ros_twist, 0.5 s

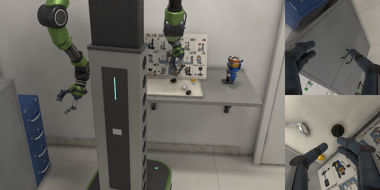R 409 -197 854, 0 -1 -100, 56 83 0, 19, tips 0 -19 145, 12 18 146, -12 18 146. L -82 341 784, -23 66 -72, -54 -70 -47, 72, tips 0 45 145, 12 -44 146, -12 -44 146. Base. Camera -1352 -450 1567, 86 23 -45, 26 -97 0

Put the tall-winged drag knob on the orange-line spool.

right_twist: {linear: {x: -0.001, y: 0.019, z: -0.036}, angular: {x: 0.00, y: 0.00, z: 0.01}}
right_gripper: {position: 0.020}
right_thumb: {thumb_x: 0.000, thumb_y: 0.000, thumb_z: 0.000}
right_index: {index_x: 0.000, index_y: 0.000, index_z: 0.000}
right_middle: {middle_x: 0.000, middle_y: 0.000, middle_z: 0.000}
left_twist: {linear: {x: 0.000, y: 0.000, z: 0.000}, angular: {x: 0.00, y: 0.00, z: 0.00}}
left_gripper: {position: 0.073}
left_thumb: {thumb_x: 0.000, thumb_y: 0.000, thumb_z: 0.000}
left_index: {index_x: 0.000, index_y: 0.000, index_z: 0.000}
left_middle: {middle_x: 0.000, middle_y: 0.000, middle_z: 0.000}
cmd_vel: {linear: {x: 0.000, y: 0.000}, angular: {z: 0.000}}
